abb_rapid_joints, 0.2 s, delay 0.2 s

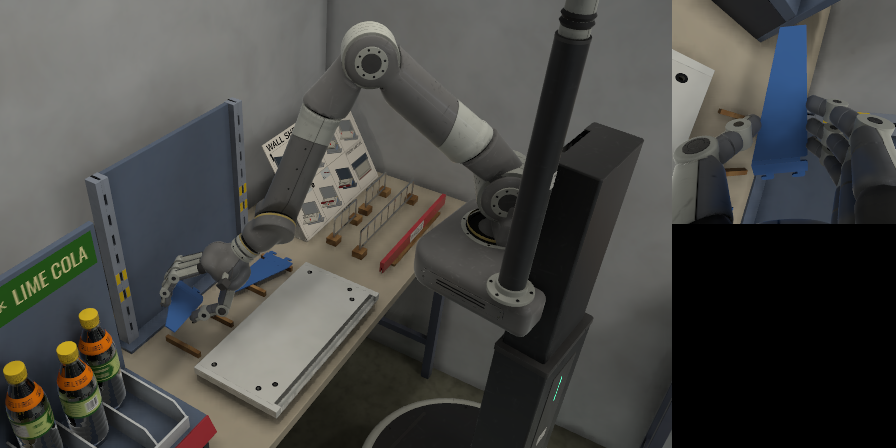R joints -36 43 8 117 -6 -30 26, 520 482 157, 42 60 -68, 64 33 69, 55, tips 0 -40 175, 30 34 178, 0 38 178, -30 42 178. Torso joints 832. Base. Camera -408 1100 1159, 51 -62 -59, -76 -65 3
MoveAbsJ [-35.7,42.5,8.0,117.1,-6.0,-30.1,26.1], vmax, fine, tool0;
g_MoveTo 55.0;
Set_thumb [0.0,-40.4,175.5];
Set_index [30.3,33.9,177.6];
Set_middle [0.0,38.0,178.0];
Set_ring [-30.3,42.1,178.4];
Set_torso [832.3];
Set_base [0.0,0.0,0.0];

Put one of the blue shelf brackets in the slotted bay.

MoveAbsJ [-21.5,47.7,16.3,117.9,-24.9,-46.6,31.3], vmax, fine, tool0;
g_MoveTo 40.6;
Set_thumb [0.0,-14.8,168.6];
Set_index [30.3,23.7,175.6];
Set_middle [0.0,23.4,175.1];
Set_ring [-30.3,23.5,175.2];
